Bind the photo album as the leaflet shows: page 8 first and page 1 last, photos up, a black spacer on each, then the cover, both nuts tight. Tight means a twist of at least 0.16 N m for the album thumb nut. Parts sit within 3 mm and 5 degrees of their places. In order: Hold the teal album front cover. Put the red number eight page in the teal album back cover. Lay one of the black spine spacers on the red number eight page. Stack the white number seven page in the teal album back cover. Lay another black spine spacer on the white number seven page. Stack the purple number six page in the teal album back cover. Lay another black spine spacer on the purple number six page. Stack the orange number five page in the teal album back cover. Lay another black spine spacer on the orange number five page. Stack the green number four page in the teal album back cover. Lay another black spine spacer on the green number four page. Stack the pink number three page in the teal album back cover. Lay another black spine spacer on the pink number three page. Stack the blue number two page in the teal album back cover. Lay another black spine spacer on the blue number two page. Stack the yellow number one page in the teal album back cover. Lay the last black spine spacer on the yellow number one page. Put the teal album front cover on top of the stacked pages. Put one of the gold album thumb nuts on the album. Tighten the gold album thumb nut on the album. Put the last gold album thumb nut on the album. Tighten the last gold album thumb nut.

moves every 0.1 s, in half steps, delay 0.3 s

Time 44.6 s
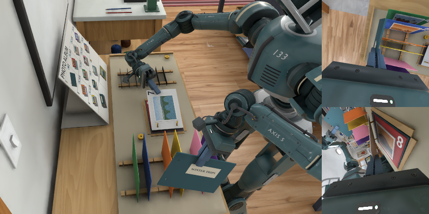C544 R507702480557526422494596527001e535655553 L536664364466592480482515597004e612626329

R500500500500500500540
R500500500500500500540
R500500500500500500540
R500500502500500500532
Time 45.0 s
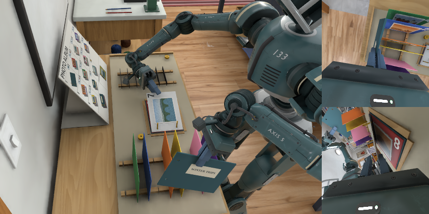C544 R507703480557527422493596528030e535655553 L536664364466592480482515597004e612626329

R500500502
hold
hold
R500498502
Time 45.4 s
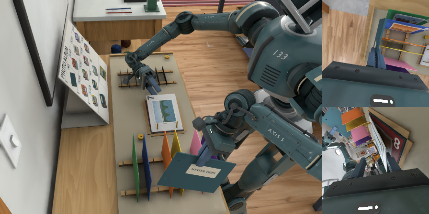C544 R507703480557527422493596528066e535655553 L536664364466592480482515597004e612626329

R496496512
R495490524500500500460
R493478535500500502460
R494466544500498502460
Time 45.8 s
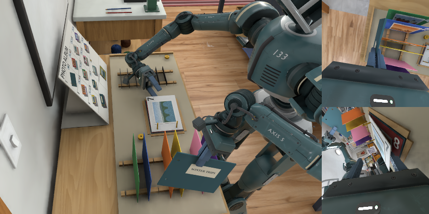C544 R507703480557527422494596528075e535655553 L536664364466592480482515597004e612626329

R498460544503492508460
R502462543505484519467
R510480544510476530500
R514498546513470538500
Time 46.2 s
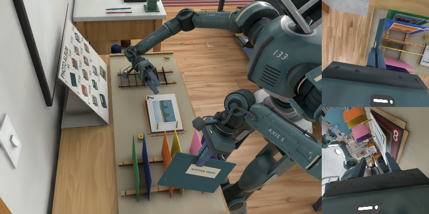C544 R506698488558528423491596528047e537651558 L536664364466592480482515597004e612626329

R516510549514464544500
R515516551516462547500
R515518553516462547500
R513516552516462547500e520466529
